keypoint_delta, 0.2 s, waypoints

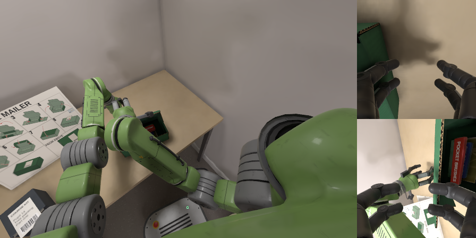R -211 448 350, -33 61 72, 25 79 -56, 39, tips 18 -30 130, 18 25 127, -18 25 127, -18 -30 131. L -313 644 503, 16 97 19, -39 -11 91, 61, tips 18 41 147, 18 -36 146, -18 -37 147, -18 41 147. Base. Camera 714, 0 81 59, 100 0 0

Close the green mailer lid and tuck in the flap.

R499529499500492506504506497t500501500i500509506m500509506r500500500 L501502500497500507504501492t500500500i500491500m500495500r500500500 B500500500
